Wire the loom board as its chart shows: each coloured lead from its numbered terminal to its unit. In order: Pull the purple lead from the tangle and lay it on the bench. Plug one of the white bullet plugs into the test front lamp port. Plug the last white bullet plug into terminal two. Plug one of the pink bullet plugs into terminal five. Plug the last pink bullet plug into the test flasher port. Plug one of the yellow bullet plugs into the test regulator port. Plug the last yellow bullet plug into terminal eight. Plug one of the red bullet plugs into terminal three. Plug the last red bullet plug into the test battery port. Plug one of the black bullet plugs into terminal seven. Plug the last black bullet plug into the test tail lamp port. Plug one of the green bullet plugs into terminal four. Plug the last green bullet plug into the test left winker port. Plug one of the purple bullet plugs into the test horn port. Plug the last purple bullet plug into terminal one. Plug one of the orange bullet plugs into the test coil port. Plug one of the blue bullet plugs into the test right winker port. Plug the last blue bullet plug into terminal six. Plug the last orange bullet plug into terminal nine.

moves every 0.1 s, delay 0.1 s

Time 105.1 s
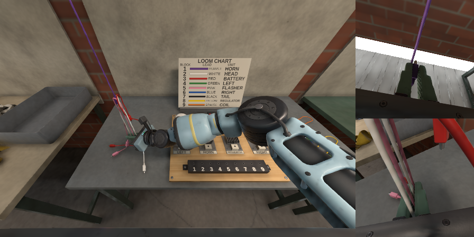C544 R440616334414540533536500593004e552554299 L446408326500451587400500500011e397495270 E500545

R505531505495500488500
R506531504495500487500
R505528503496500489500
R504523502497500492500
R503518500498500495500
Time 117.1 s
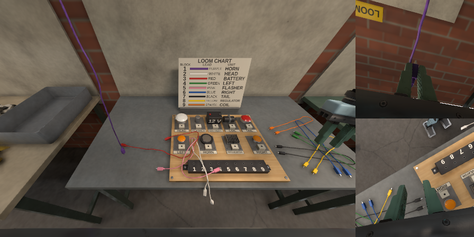C544 R616581300491596472404500529030e641533241 L446465326499492600400500499011e381512270 E500545

hold
hold
L499500500 B500499500
L498500500 B500498500
L497500500 B500497500
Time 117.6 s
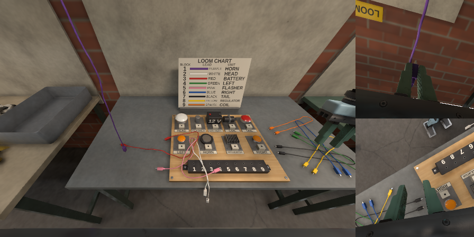C544 R616581300492596472404500529030e641533241 L446465326499492600400500499011e381512269 E500545

L496499500 B500495500
L494500500 B500494500
L494500500 B500493500
L493500500 B500492500
L491500500 B500491500
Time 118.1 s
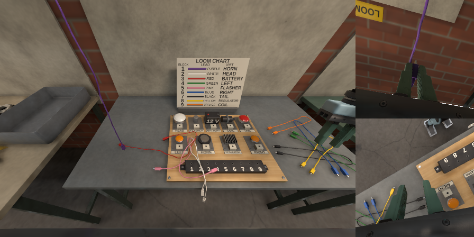C544 R616581300491596472404500529030e641533241 L443465326500492600400500499011e379513268 E500545

L490500500 B500490500
L489500500 B500490500
L488500500 B500489500
L487500499 B501487500
L487500499 B501486500
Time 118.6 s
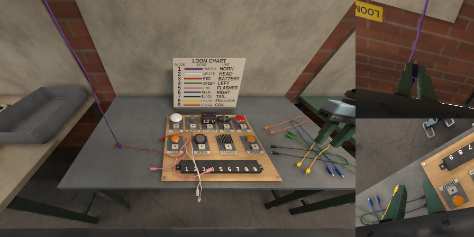C544 R616581300491596472404500529030e641533241 L437465326500492600400500500011e375516266 E500545

L487500500e490505490 B500486500
L485500500e491503489 B500485500
L483499499 B500485500
L484500500 B500485500
L485501501 B500484500
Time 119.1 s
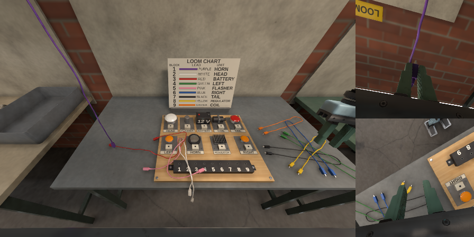C544 R616581300491596472404500529030e640533242 L429465326500492600400500500011e370519261 E500545

L484500500 B500483500
L483499499 B500483500
L483499499 B500483500
L482500499 B500483500
L482501500 B501483500
